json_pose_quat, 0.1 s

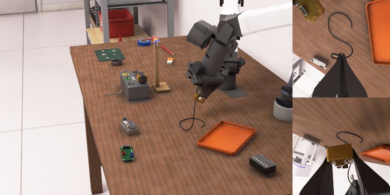R 248 -143 71, 68 34 -65, -70 58 -42, 38. L 300 -20 122, 27 -33 -90, -6 93 -36, 2. Camera 955 1204 706, -32 -86 -39, -93 36 -3
{"right": {"position": [0.248, -0.143, 0.071], "rotation": [0.417, -0.456, 0.786, -0.024], "gripper": 0.038}, "left": {"position": [0.300, -0.020, 0.122], "rotation": [0.128, -0.057, 0.974, -0.178], "gripper": 0.002}}

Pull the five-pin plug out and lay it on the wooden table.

{"right": {"position": [0.237, -0.147, 0.069], "rotation": [0.386, -0.426, 0.818, 0.017], "gripper": 0.028}, "left": {"position": [0.311, -0.030, 0.097], "rotation": [0.133, -0.013, 0.983, -0.125], "gripper": 0.000}}
